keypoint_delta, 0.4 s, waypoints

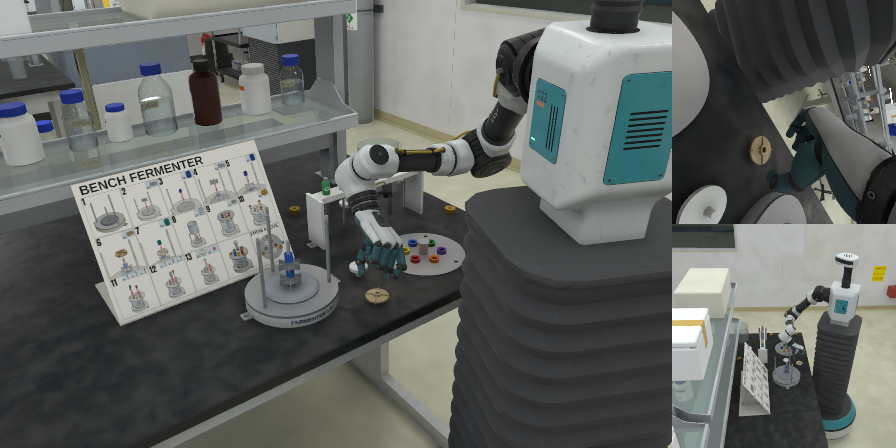R 62 652 1003, -24 93 -29, 72 -3 -69, 37, tips 15 7 122, 16 74 108, 6 43 74, -10 40 66, -22 39 59. Base. Camera 710, -2 46 89, 100 4 0

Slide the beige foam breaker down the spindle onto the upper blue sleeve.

R492510480530509528491512545t501518485i501493500m500500500r500500499l500500500 B500500500
